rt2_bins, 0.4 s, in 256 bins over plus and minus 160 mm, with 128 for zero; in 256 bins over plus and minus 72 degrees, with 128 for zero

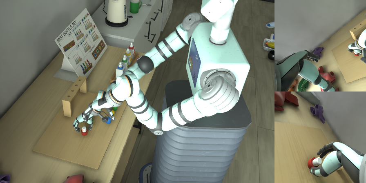R 546 45 842, 0 0 -100, 99 14 0, 39, tips 13 13 105, 20 65 105, 6 65 105. L 455 216 1103, 0 0 -100, -100 0 0, 81, tips 13 10 103, 18 -89 104, 3 -89 105. Base. Camera 390 990 1926, -7 -75 -66, -100 2 7

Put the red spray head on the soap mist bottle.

0 128 127 118 128 128 128 131 128 128 128 128 128 128 128 128 128 128 128 128 128 128 128 0 128 128 128 128 128 128 128 128 128 128 128 128
